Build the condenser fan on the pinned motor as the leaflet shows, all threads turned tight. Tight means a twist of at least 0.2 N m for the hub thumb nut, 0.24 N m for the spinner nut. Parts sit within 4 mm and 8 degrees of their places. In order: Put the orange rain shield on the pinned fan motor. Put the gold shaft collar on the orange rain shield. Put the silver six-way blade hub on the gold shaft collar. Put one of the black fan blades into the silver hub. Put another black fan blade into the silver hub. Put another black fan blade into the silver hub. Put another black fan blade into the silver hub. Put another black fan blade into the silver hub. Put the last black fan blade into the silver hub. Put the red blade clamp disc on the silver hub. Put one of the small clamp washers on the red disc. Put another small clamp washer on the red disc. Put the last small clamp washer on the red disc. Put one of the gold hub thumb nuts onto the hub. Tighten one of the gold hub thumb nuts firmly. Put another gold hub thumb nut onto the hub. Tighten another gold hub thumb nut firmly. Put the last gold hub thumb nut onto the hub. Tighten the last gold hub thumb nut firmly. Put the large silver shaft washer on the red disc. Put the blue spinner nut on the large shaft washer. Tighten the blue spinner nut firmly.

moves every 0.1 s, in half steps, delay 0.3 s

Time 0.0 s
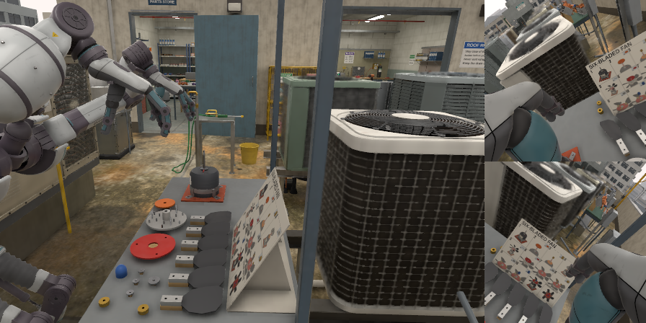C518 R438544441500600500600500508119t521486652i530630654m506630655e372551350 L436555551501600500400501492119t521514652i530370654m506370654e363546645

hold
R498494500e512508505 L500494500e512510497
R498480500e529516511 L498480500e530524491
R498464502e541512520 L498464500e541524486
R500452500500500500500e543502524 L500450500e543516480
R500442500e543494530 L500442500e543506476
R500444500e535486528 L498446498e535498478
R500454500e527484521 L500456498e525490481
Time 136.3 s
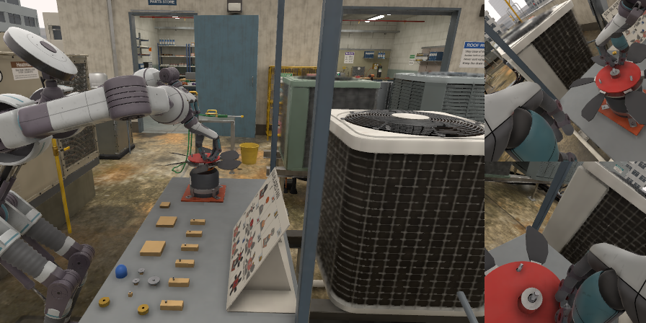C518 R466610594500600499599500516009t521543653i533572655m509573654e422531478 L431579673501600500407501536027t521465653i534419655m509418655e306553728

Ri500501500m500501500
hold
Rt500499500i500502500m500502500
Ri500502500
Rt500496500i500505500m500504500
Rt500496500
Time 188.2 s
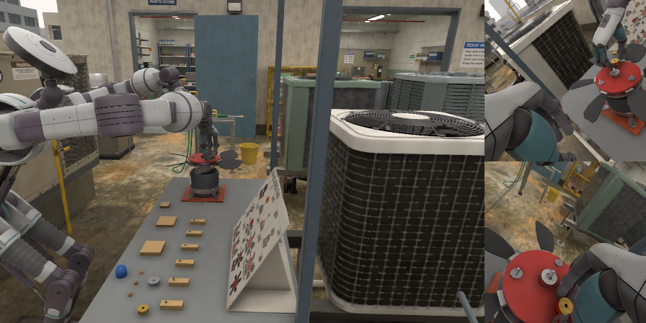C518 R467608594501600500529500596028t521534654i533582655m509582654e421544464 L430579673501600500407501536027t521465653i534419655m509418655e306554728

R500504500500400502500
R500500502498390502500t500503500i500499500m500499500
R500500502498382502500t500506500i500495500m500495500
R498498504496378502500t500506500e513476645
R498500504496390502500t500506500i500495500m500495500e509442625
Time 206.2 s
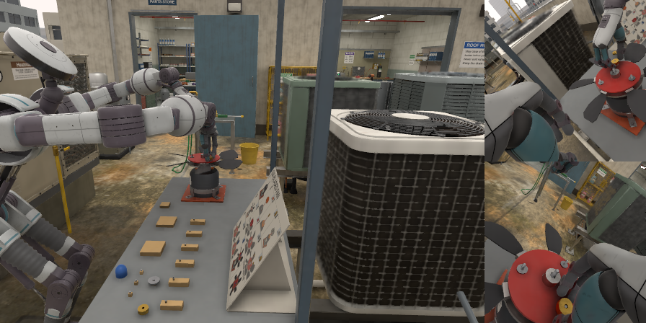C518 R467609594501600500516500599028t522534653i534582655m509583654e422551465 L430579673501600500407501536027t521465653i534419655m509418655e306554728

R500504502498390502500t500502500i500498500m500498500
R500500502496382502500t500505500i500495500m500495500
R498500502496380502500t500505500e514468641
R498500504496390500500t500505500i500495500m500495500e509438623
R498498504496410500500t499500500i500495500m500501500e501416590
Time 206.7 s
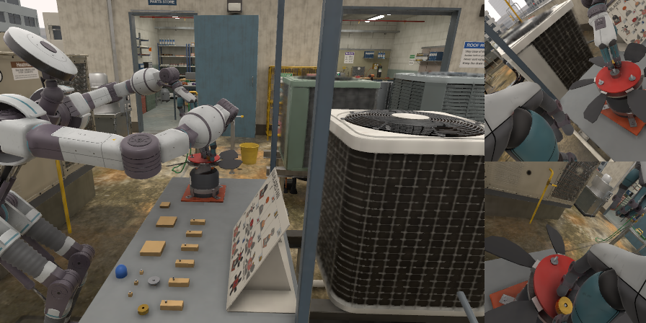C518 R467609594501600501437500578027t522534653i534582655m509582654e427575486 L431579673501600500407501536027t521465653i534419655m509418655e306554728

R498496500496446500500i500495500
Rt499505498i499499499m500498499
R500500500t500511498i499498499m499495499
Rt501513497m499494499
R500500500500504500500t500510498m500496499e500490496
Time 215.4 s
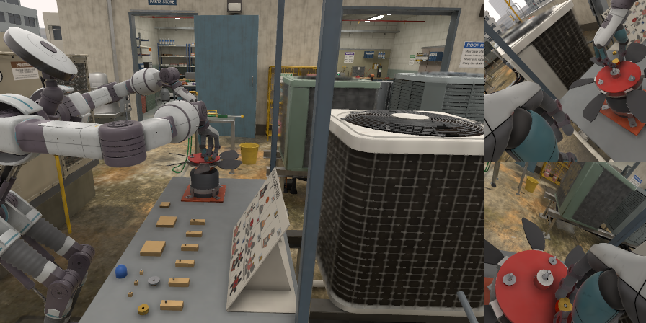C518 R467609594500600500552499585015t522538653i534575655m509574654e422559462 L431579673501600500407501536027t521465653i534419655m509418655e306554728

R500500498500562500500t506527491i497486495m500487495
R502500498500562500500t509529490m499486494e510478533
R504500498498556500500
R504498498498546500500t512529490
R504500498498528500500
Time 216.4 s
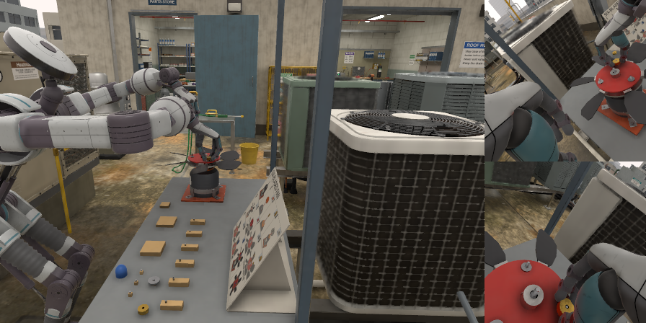C518 R466609594500600500595500530014t513539653i534571654m508576655e424553471 L430579673501600500407501536027t521465653i534419655m509418655e306554728

Rt503506499i499497499m500497499
Rt500499500i500501500m499500500
R504500498m499501500
Ri500501500m500502500
Rt500501500i500501500
Rt500498499i500503499m500504500
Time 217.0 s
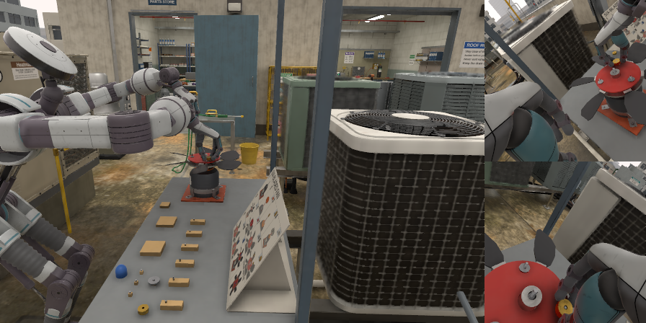C518 R467609594500600500596500529017t513536653i534572655m508575655e424553471 L430579673501600500407501536027t521465653i534419655m509418655e306554728

R500500500t503495500i500510500m500506500
Rt506496500i499509500
Rt506499500i499505500m501502500
R500496500t504502500
R500482500t502502500
R498466494t501499500i500502500m500502500
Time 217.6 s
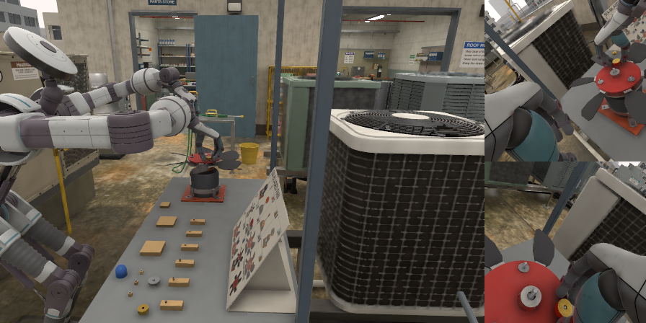C518 R467609594500600500596500529029t516532653i534581654m508582655e424553471 L431579673501600500407501536027t521465653i534419655m509418655e306554728

R496454474500498500500t501499500
R492456445500496500500e480474446
R487468405500492500500e465482409
R483486376500486500500e449500378
R482504360500480500500e434518361
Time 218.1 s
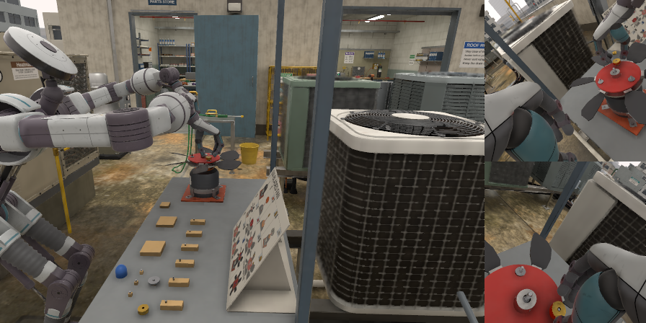C518 R466603592500600500596500529031t521532653i534584654m509584655e424551469 L431579673501600500407501536027t521465653i534419655m509418655e306554728

R482514360500474502500e422524358
R484518362500468502500e412526363
R482524362500464502500e401528368
R482524362500462502500e396526380
R482530360500462502500e392528390
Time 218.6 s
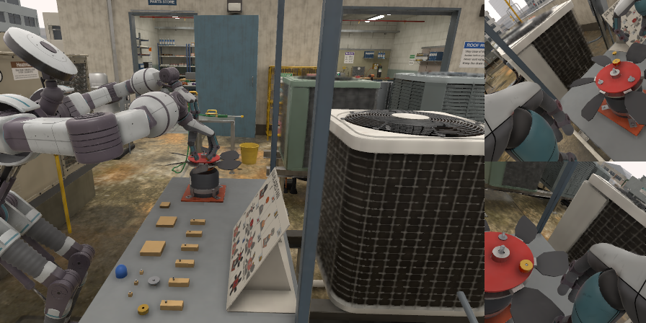C518 R463600563501600500591499542032t521532653i534584654m509584655e410551439 L431579673501600500407501536027t521465653i534419655m509418655e306554728

R482532362500462502500e393526404
R484534362500462502500e396524418 Le502494498
R484534364500462502500e403522433
R484534364500464502500e408518443
R482540362498464502500e413518452
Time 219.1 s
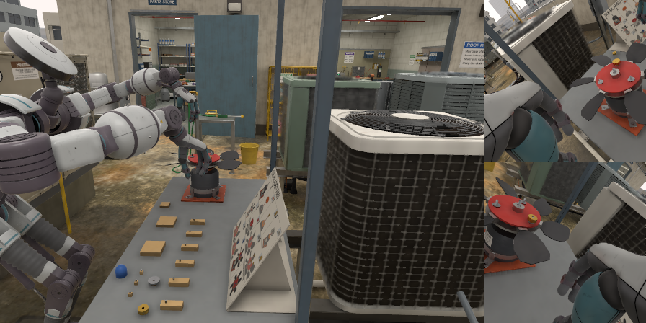C518 R458607528501600500572499569032t521532653i534584654m509584655e384558410 L430579673501600500407501536027t521465653i534419655m509418655e306554728

R484536364498462502500e419514458
R484540364500462502500e432510469
R484542364500462502500
R484542364498462502500
R482544366498462502500
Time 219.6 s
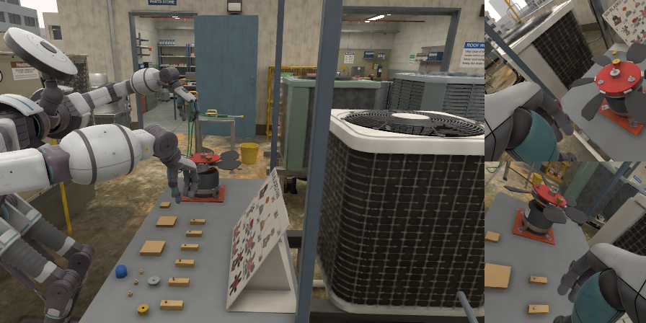C518 R454615494501600500546499589032t521532653i534584654m509584655e360563395 L431579673501600500407501536027t521465653i534419655m509418655e306554728

R484544366498462502500
R484548366498462502500
R484548368498464504500
R484550368498468504500e496500498
R484554368498472502500
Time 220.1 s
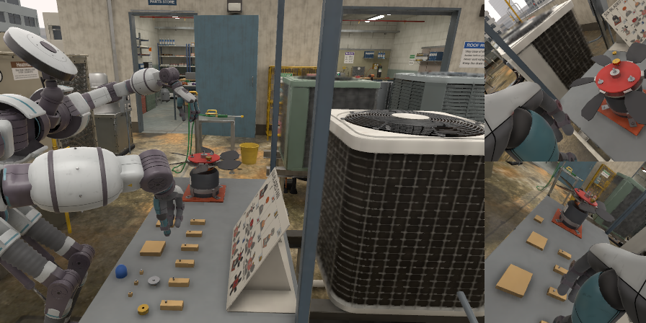C518 R449626460501600501514499599032t521532653i534584654m509584655e348565389 L431579673501600500407501536027t521465653i534419655m509418655e306553728

R485556373498478502500
R484558387498486502500
R489556409498492502500
R492550447
R497538480
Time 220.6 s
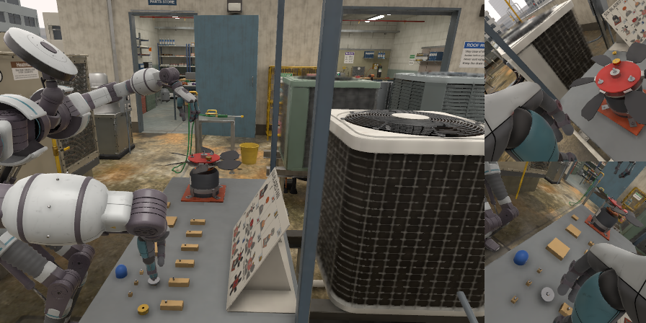C518 R446637430501600501490499599032t521532653i534584654m509584655e345567389 L431579673501600500407501536027t521465653i534419655m509418655e306554728

R500522496
hold
hold
hold
R490516501
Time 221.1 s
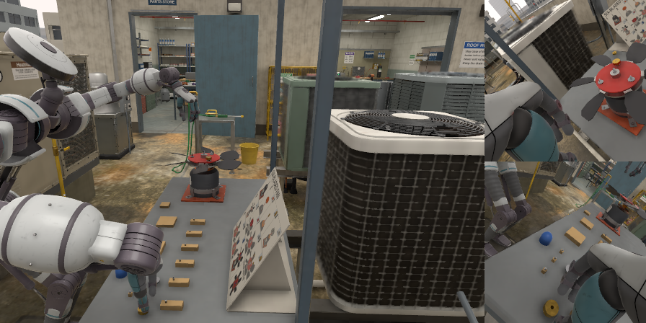C518 R444649414500600501485499599032t521532653i534584654m509584655e346569389 L431579673501600500407501536027t521465653i534419655m509418655e306554728

R482530505
R482540503
R492536501
R498524500
hold
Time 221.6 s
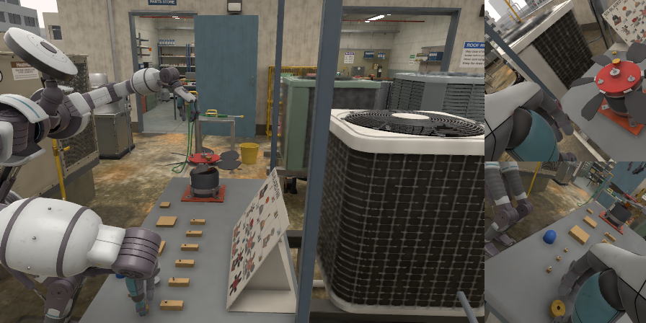C518 R441653415500600500485500599032t521532653i534584654m509584655e345569389 L431579673501600500407501536027t521465653i534419655m509418655e306554728

R500500500
Rt500501500m500498500
Rt500504500i500496500m500495500
Rm500495500
Rt500504500m500495500
Rt500503500i500496500m500495500
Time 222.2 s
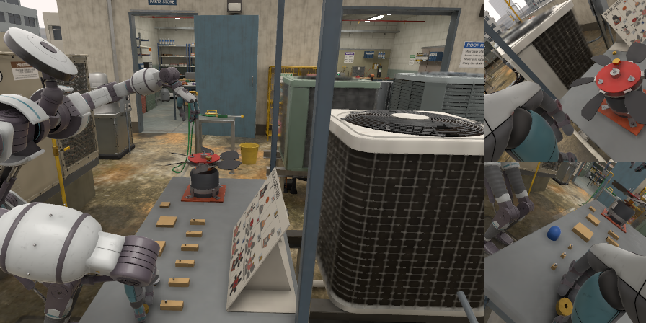C518 R441657415500600500485500599031t521532653i534584654m509583655e345570389 L430579673501600500407501536027t521465653i534419655m509418655e306554728

Rt500503500m500495500
Rt500499500i500496500m500500499
Ri500496500m500501499
Ri500496500
Ri500496500
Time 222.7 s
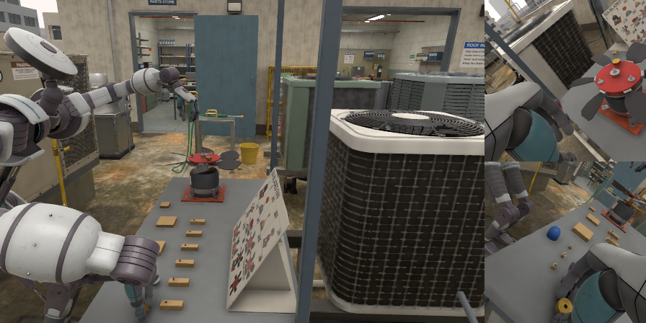C518 R441657415500600500485500599020t521536653i534578654m509577655e345570389 L431579673501600500407501536027t521465653i534419655m509418655e306554728

Rt500504500i500499500m500499500
Rt501511498i499497499m500496499
hold
Ri499496498
Rt501510497i499495498m499495498
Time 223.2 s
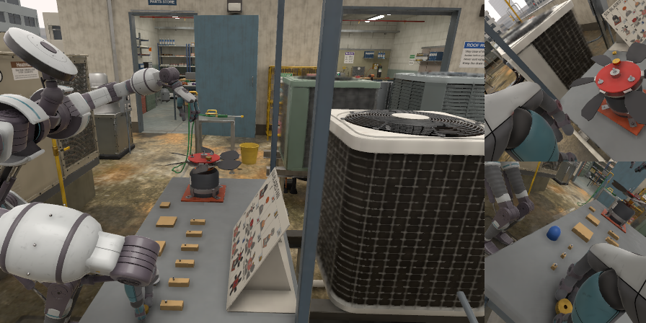C518 R441657415500600500485500599019t521536653i534574655m509577654e345570389 L431579673501600500407501536027t521465653i534419655m509418655e306554728

Rt501512497i499494498m499494498
hold
R500498500t501513497i499492498m500494498
R500486502m500494498
R499470510
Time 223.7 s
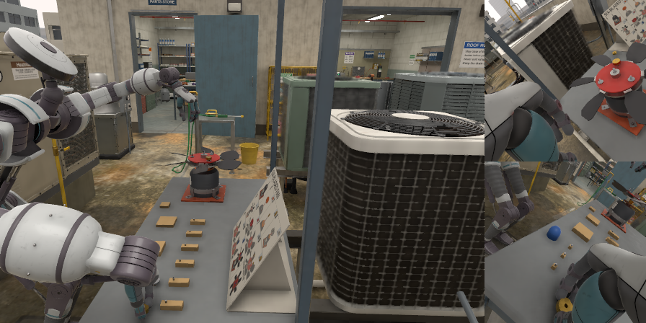C518 R441657415500600500485500599016t521538653i534574654m508576654e345570389 L431579673501600500407501536027t521465653i534419655m509418655e306554728

R495452540
R491442574500498502500
R488436603500496502500
R489436618500494500500t502516495i498492497m500493497e500482498
R493436628500494500500t502518495i498491497m500492497e510484503
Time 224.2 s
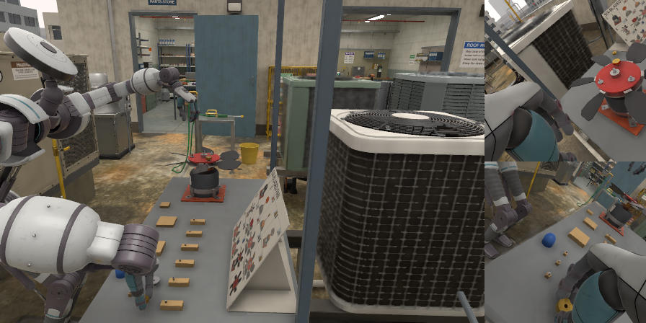C518 R440650420500600500485500599016t521538653i534574654m509576654e343569388 L431579673501600500407501536027t521465653i534419655m509418655e306554728

R497438628502492500500t503520494i498490497m500491497
R497444630502490502500m500491496
R498444630504488500500i498489496
R500446632504488500500
R504448631502488500500
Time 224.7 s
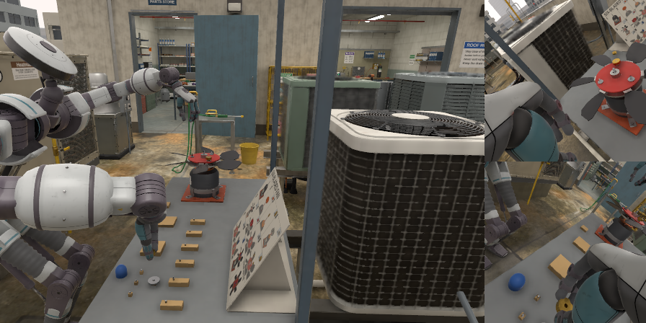C518 R438634450500600499479501598015t521539653i534574655m509576654e344566388 L430579673501600500407501536027t521465653i534419655m509418655e306553728

R506448633502488502500e576496532
R508450633502488502500e580490536
R510450633502490500500e583488542
R510454633502490500500e589490551
R512452633502488500500e596490561
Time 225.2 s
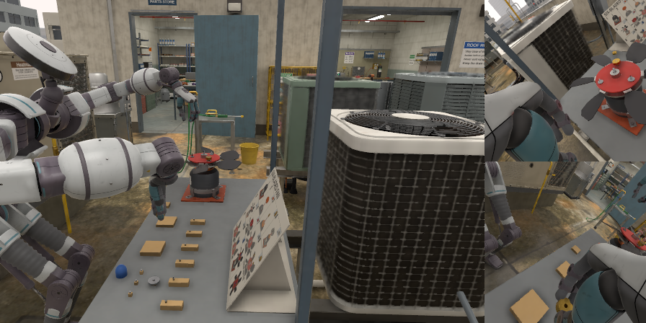C518 R438620484499600500469500595015t521539653i534573654m509575654e360566394 L431579673501600500407501536027t521465653i534419655m509418655e306553728

R514454633502488500500e595488567
R518456632502488500500e595486575
R518456634504488500500e592486581
R520460634502488500500e593484593
R522462634502488500500e589480599
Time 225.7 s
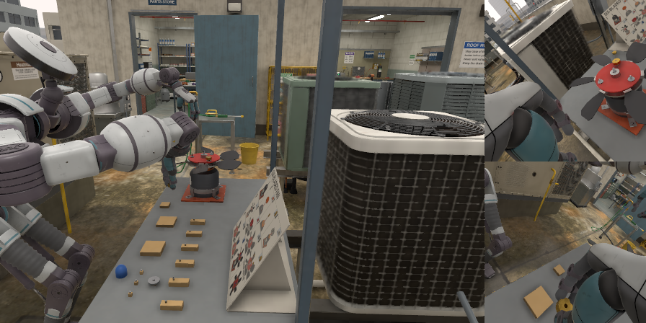C518 R440610514499600500460500592015t521539653i534573654m509575654e383563409 L430579673501600500407501536027t521465653i534419655m509418655e306553728

R526458634502488498500e584478606
R526466632502490500500e578486610
R528466634502490498500e572484616
R530468635502488498500e567482625
R532470635502488498500e559482629
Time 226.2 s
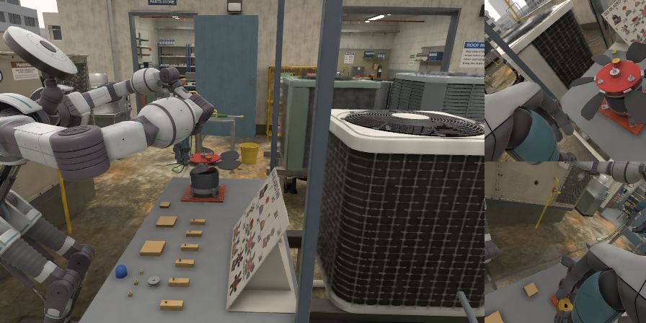C518 R446598552498600501450498586015t521539653i534573654m509575654e406558433 L431579673501600500407501536027t521465653i534419655m509418655e306553728

R536476633502490498500e552486634
R538482633502490498500e542486635
R540488633502492498500e536486643
R544498634502492498500e527494648
R545516628e518504644
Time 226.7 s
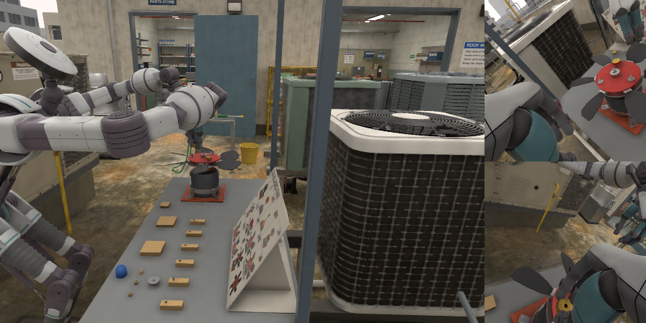C518 R455591586498600501442498581015t521539653i534573654m509575654e423554466 L431579673501600500407501536027t521465653i534419655m509418655e306553728

R539542603500498498500e511518621
R531558572e504524583
R518564533e503530540
R509548509e503524512
R504526494502500498500e502514496
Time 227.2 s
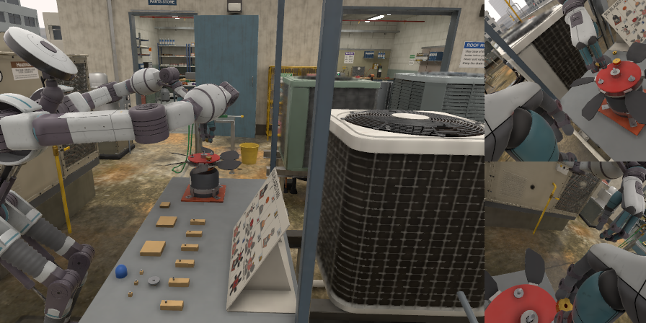C518 R464595617497600501437497578015t521539653i534573654m509575654e429553502 L431579673501600500407501536027t521465653i534419655m509418655e306553728

Rt503517495i498491497m499493497
R500500498t503513496i498493498m499494498
hold
hold
hold
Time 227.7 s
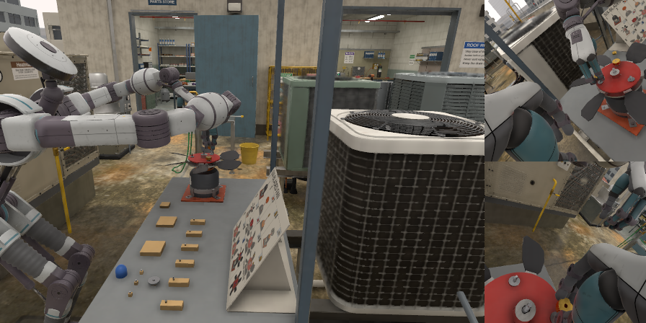C518 R466603619498600502437497578015t521539653i534573654m509575654e429558508 L431579673501600500407501536027t521465653i534419655m509418655e306554728

R506504496
R510506495
R508506495
R504504498498500498500
R500506500
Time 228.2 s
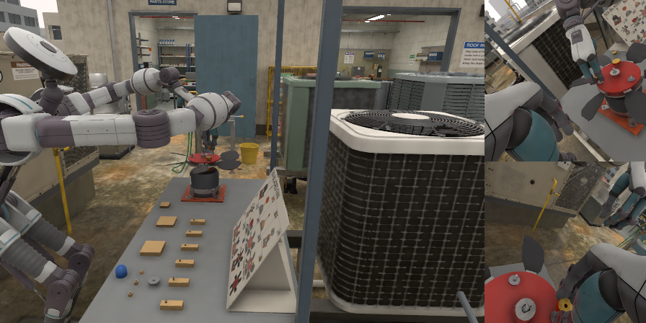C518 R467603619498600502437497578015t522539653i533574655m508575654e429559507 L431579673501600500407501536027t521465653i534419655m509418655e306553728

R498506500
R500508500
R500508500
R500508500
R500506500
